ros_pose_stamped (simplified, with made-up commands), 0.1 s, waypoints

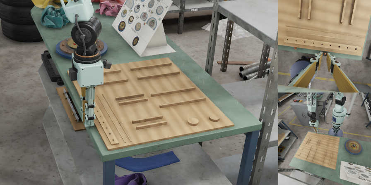R 667 115 30, 0 0 -100, 64 -77 0, 20. Base. Camera 1235 -1117 919, -26 83 -50, 95 32 4
pose: {position: {x: 0.6669, y: 0.1146, z: 0.0304}, orientation: {x: 0.941, y: 0.338, z: -0.001, w: 0.000}}
gripper: {position: 0.0200}
base: {forward: 0.0000, left: 0.0000, turn_left: 0.000}

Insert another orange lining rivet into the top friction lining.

pose: {position: {x: 0.6670, y: 0.1147, z: 0.0303}, orientation: {x: 0.941, y: 0.338, z: -0.001, w: 0.000}}
gripper: {position: 0.0001}
base: {forward: 0.0001, left: 0.0000, turn_left: 0.000}
